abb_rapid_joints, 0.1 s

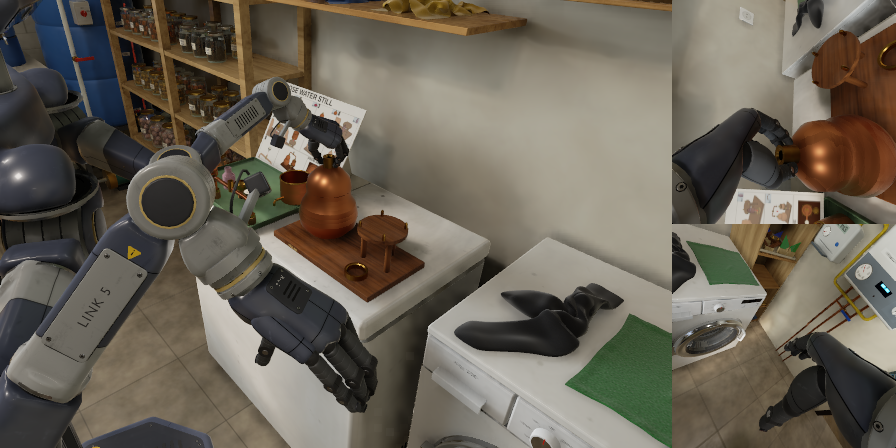R joints 102 79 -43 109 67 -106 34, 312 -529 316, 5 1 -100, 71 -70 3, 96, tips 15 -12 123, 21 106 124, 4 106 125, -13 107 122, -28 104 102. L joints -46 83 72 77 -53 -66 -76, 666 132 228, 31 37 -88, -80 60 -3, 23, tips 15 -26 125, 24 -64 126, 6 -64 126, -10 -43 56, -22 -42 51. Torso joints 600. Base. Camera 169 -837 712, 40 75 -53, 89 -46 2
T_ROB_R: MoveAbsJ [102.0,79.3,-43.3,108.7,66.5,-106.2,33.8], vmax, fine, tool0;
T_ROB_R: g_MoveTo 96.0;
T_ROB_R: Set_thumb [15.0,-12.0,123.1];
T_ROB_R: Set_index [21.1,105.6,124.2];
T_ROB_R: Set_middle [4.0,106.3,125.3];
T_ROB_R: Set_ring [-12.5,106.7,121.6];
T_ROB_R: Set_little [-28.1,104.4,102.2];
T_ROB_L: MoveAbsJ [-46.1,83.1,71.9,77.1,-52.7,-66.4,-76.5], vmax, fine, tool0;
T_ROB_L: g_MoveTo 23.0;
T_ROB_L: Set_thumb [15.1,-26.1,124.5];
T_ROB_L: Set_index [23.6,-63.9,125.9];
T_ROB_L: Set_middle [6.5,-64.1,125.7];
T_ROB_L: Set_ring [-10.0,-43.4,55.6];
T_ROB_L: Set_little [-22.0,-42.2,50.7];
Set_torso [600.2];
Set_base [0.0,0.0,0.0];

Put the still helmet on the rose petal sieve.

T_ROB_L: MoveAbsJ [-46.1,83.1,71.9,77.1,-52.7,-66.3,-76.4], vmax, fine, tool0;
T_ROB_L: g_MoveTo 26.0;
T_ROB_L: Set_thumb [15.2,-24.0,124.5];
T_ROB_L: Set_index [22.6,-66.9,125.9];
T_ROB_L: Set_middle [6.5,-66.1,125.7];
T_ROB_L: Set_ring [-10.3,-42.8,55.8];
T_ROB_L: Set_little [-21.6,-42.2,50.6];
Set_base [0.0,0.1,0.0];
